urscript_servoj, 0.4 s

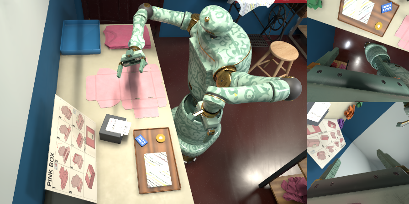R joints 112 24 -96 98 -12 -5 -39, 584 120 310, 35 94 -3, -81 32 49, 110. L joints 36 134 -16 114 163 -101 39, 342 456 280, 0 0 -100, 0 -100 0, 110. Torso joints 213. Base. Camera 745 896 1123, -22 -57 -79, -97 24 10
servoj([1.9579, 0.4210, -1.6692, 1.7113, -0.2060, -0.0817, -0.6824]) # right
rq_move(0) # right
servoj([0.6306, 2.3446, -0.2749, 1.9970, 2.8522, -1.7711, 0.6741]) # left
rq_move(0) # left
set_torso([0.213])
set_base([0.000, 0.000, 0.0000])

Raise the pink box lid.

servoj([1.8207, 0.4866, -1.6380, 1.7176, 0.2927, -0.7273, -0.2380]) # right
set_base([0.000, 0.000, -0.0002])
